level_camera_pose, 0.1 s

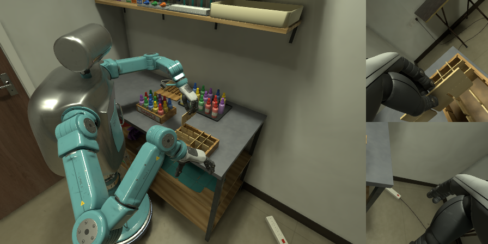R 44 564 425, 0 100 0, 98 0 18, 96, tips 15 -12 123, 21 106 124, 4 106 125. L 41 566 800, 3 100 -2, -79 3 61, 0, tips 15 -40 124, 24 -54 125, 6 -53 125. Base. Camera 752, 1 62 78, 100 -1 0
R511641356500600500598500518096t500500500i500500500m500500500 L510642450503600498421503561000t500500500i500500500m500500500 B500500500

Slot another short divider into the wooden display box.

L512649441503600498421504562000t501489496i499505498m500505498
